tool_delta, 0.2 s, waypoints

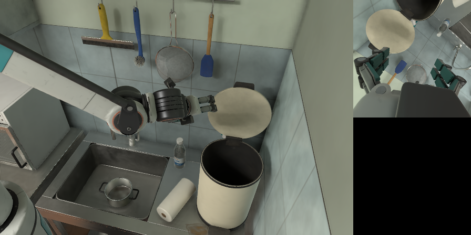R 61 536 666, 32 63 71, -92 39 7, 116. Camera 1130, 0 65 76, 100 0 0

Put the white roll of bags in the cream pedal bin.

R509525489504500517499
